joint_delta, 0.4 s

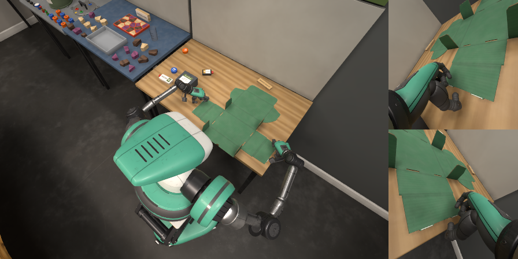R joints 31 48 -15 93 75 -64 -35, 562 -282 13, 10 9 -99, 71 69 14, 26, tips 16 18 107, 16 75 108, 6 44 75, -10 41 66, -22 39 60. L joints 34 52 -21 92 79 -62 -35, 562 285 11, 8 -8 -99, -70 71 -11, 26, tips 16 -19 106, 16 -75 107, 6 -44 74, -10 -40 66, -21 -39 59. Torso joints 207. Base. Camera -65 -254 1124, 34 34 -88, 65 -76 -4

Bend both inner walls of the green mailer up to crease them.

R495503502506500501504499t500500500i500500500m500500499r500500500l501500499 L500500500500499501500501t500500500i500500500m500500500r500500500l500500500 B500500500
